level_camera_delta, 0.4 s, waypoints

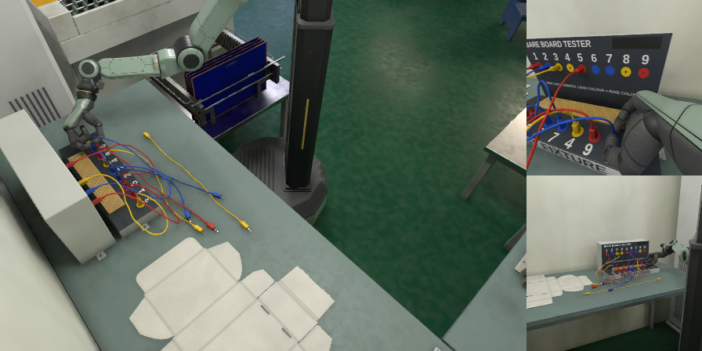R -588 945 895, 38 81 -45, -75 -2 -67, 0, tips 27 41 129, 25 68 130, 8 52 77, -13 50 69. Base. Camera 1761, 0 78 63, 100 0 0

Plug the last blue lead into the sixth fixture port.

R502511499501500499500t501530480i506472479m500501499r500501498 B500500500
